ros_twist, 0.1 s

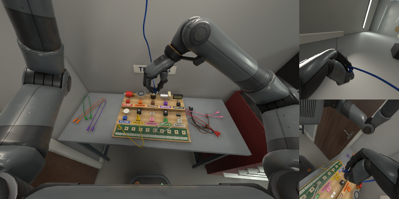R 438 -22 358, 0 0 -100, -19 98 0, 7, tips 17 33 123, 24 58 124, 6 56 124, -14 43 56. L 525 -14 771, 65 -63 -43, 8 62 -78, 2, tips 17 -35 123, 24 -57 125, 6 -49 122, -14 -43 56. Base. Head 0 49. Camera 129 0 643, 66 0 -75, 0 -100 0

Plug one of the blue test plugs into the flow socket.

right_twist: {linear: {x: 0.000, y: 0.000, z: 0.000}, angular: {x: 0.00, y: 0.00, z: 0.00}}
right_gripper: {position: 0.000}
right_thumb: {thumb_x: 0.000, thumb_y: -0.055, thumb_z: 0.015}
right_index: {index_x: 0.000, index_y: 0.026, index_z: 0.006}
right_middle: {middle_x: 0.000, middle_y: 0.030, middle_z: 0.010}
right_ring: {ring_x: 0.000, ring_y: 0.000, ring_z: 0.000}
left_twist: {linear: {x: 0.000, y: 0.000, z: 0.000}, angular: {x: 0.00, y: 0.00, z: 0.00}}
left_gripper: {position: 0.000}
left_thumb: {thumb_x: 0.000, thumb_y: 0.000, thumb_z: 0.000}
left_index: {index_x: 0.000, index_y: 0.000, index_z: 0.000}
left_middle: {middle_x: 0.000, middle_y: 0.000, middle_z: 0.000}
left_ring: {ring_x: 0.000, ring_y: 0.000, ring_z: 0.000}
cmd_vel: {linear: {x: 0.000, y: 0.000}, angular: {z: 0.00}}
head: {pan: 0.00, tilt: 0.00}
